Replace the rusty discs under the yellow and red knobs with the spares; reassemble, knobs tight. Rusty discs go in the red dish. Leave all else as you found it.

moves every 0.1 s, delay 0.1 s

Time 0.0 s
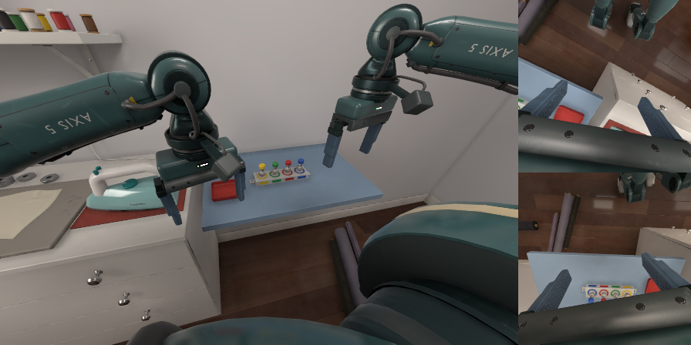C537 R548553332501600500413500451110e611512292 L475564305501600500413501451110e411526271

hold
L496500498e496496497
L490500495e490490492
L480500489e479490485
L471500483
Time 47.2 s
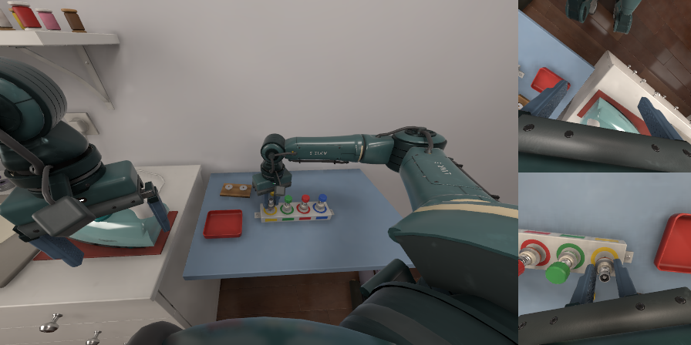C537 R512609348500600500407500463029e583545328 L447563289501600500412501453110e385522248

R500491500
hold
hold
R500496500
R500493500
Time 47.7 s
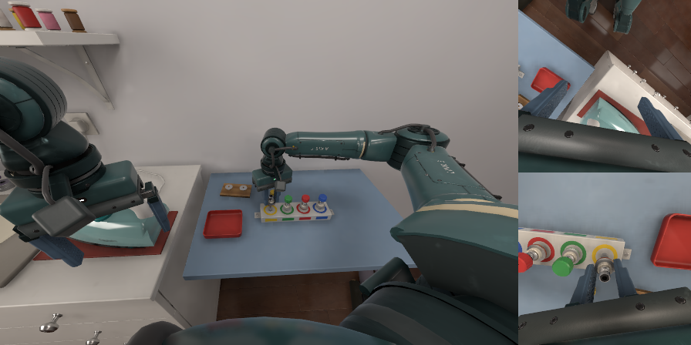C537 R512606348500600499407500463029e583544328 L447563289501600500412501453110e385522248

R500492500
R500494500
R500496500
hold
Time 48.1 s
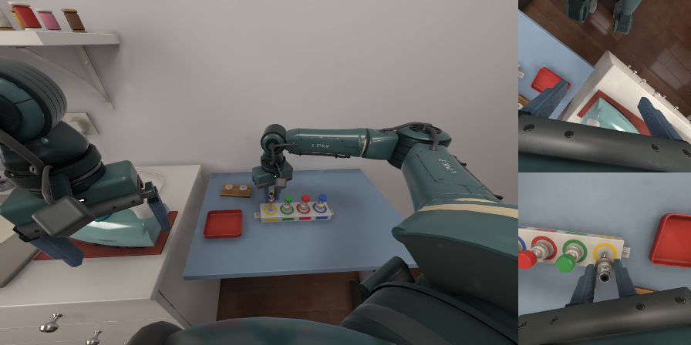C537 R512603348501600500407500463029e583543328 L447563289501600500412501453110e385522248

hold
hold
R498500499
R496500498
R495500498
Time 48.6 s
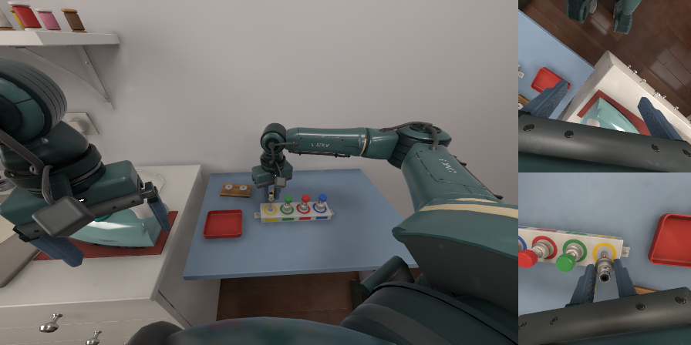C537 R511602348501600500407501463029e583543328 L447563289501600500412501453110e385522248

R494500498
hold
hold
R494500497
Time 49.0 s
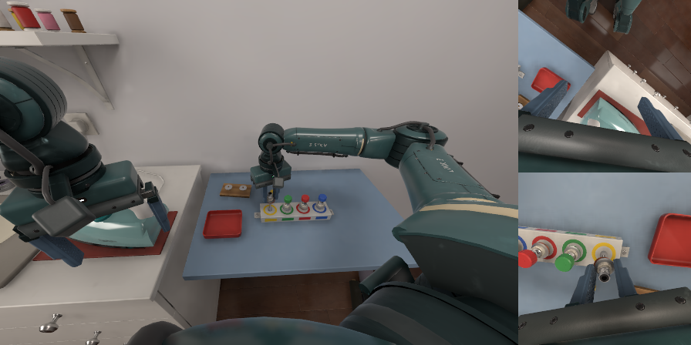C537 R510602348501600500407501463029e582543329 L447563289501600500412501453110e385522248

R497500498
R498500499
R498500499
hold
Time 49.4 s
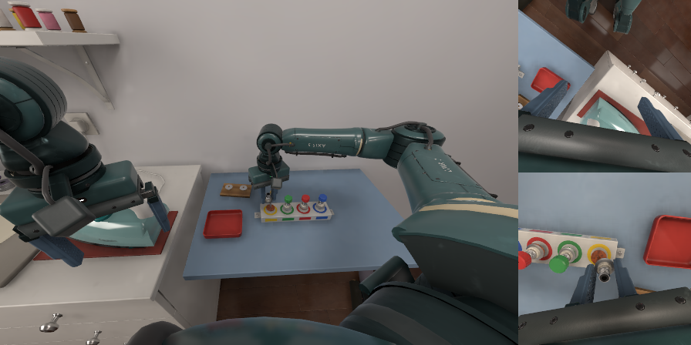C537 R509602347500600499407500463029e581543329 L447563289501600500412501453110e385522248

hold
hold
R500492500
R500485499
R499485492
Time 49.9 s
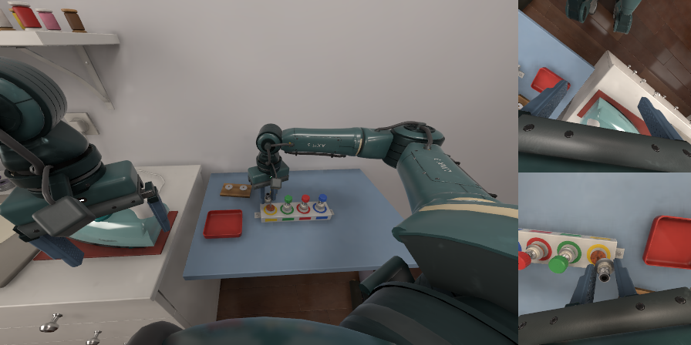C537 R509602347501600499407500463029e581543329 L447563289501600500412501453110e385522248

R498491483
R497503471
R496515461e499503500
R495526458e497507501
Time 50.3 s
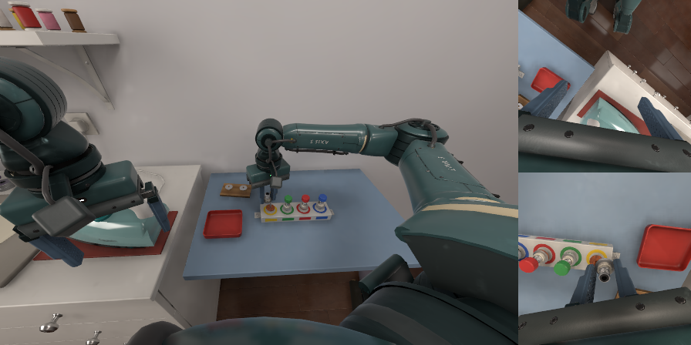C537 R508598340500600500407500463029e582542329 L447563289501600500412501453110e385522248

R495532461e493510502
R497537473e494516501
R498538486e494516501
R499533495e496514500
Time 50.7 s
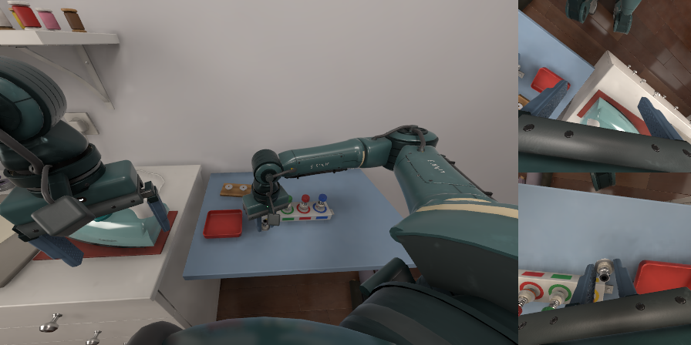C537 R504612324501600500407501462029e578548330 L446565288501600500412501452110e384524247

R500525499
R500515500
R500509500
R500504500
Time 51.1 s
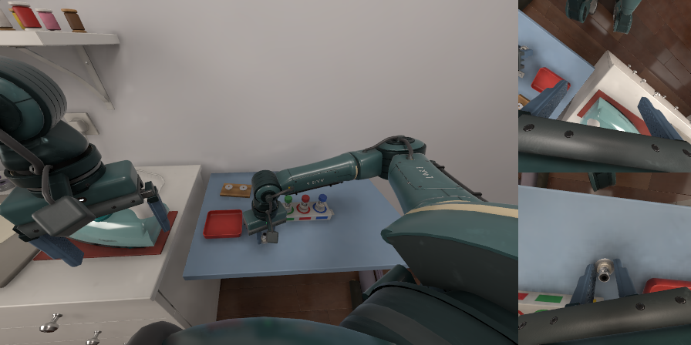C537 R506622323501600499407500463029e579551330 L447563289501600500412501453110e385522248

hold
hold
R500501500500500500510
hold
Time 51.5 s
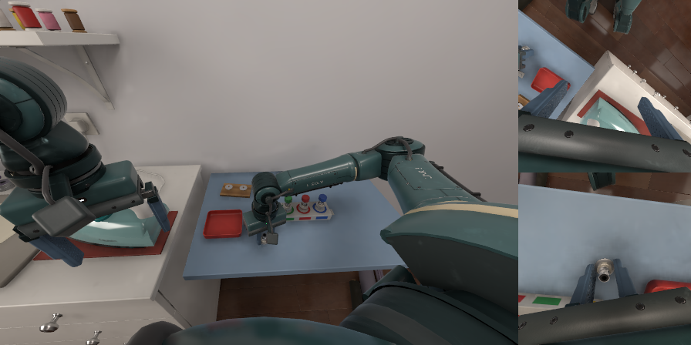C537 R506622324500600500407500463029e579551330 L447563289501600500412501453110e385522248

hold
hold
R500497500
R500489500
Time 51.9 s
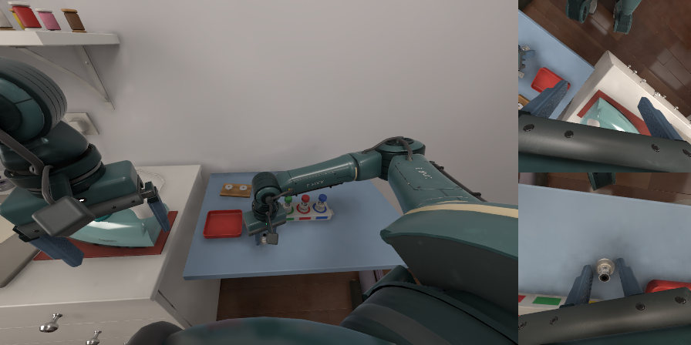C537 R506622324500600500407500463038e579551330 L447563289501600500412501453110e385522248

R500477501
R501466502
R503461510
R505462522
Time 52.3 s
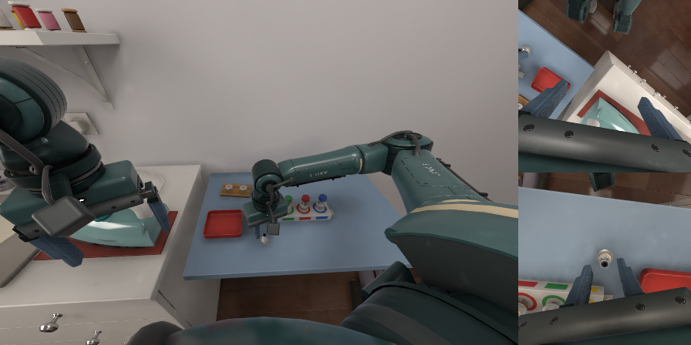C537 R506612324500600500407500463039e580548330 L447563289501600500412501453110e385522248

R508467534
R510473542
R510481542
R508490536
